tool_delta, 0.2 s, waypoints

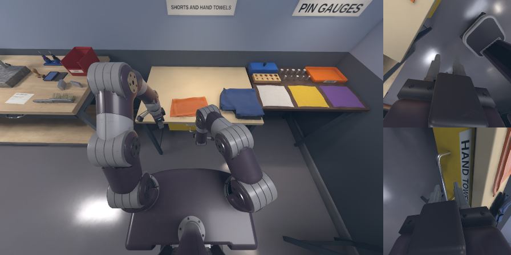R 57 856 496, 0 72 70, 0 -70 72, 33. L -192 650 432, 0 100 0, 50 0 -87, 34. Base. Head 0 58. Camera 1592, 0 85 53, 100 0 0

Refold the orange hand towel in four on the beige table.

R501501499503501500500 L500501501500500501500 B500500500
